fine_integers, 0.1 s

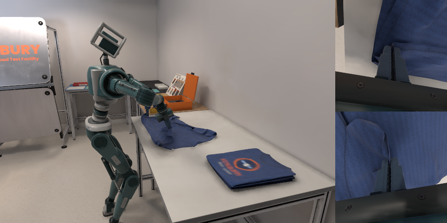R 375 -280 72, 35 -3 -94, 93 -9 35, 3. L 354 171 47, 0 0 -100, -9 -100 0, 3. Base. Camera -135 -1533 581, 35 89 -28, 93 -37 -1
37459,-28038,7151,21184,19255,3528,310,35429,17114,4659,-31379,1452,34,344,0,0,0

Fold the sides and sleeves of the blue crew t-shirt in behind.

37614,-28063,7556,21307,19342,3471,126,35491,17211,4839,-31374,1449,52,522,-9,-10,0
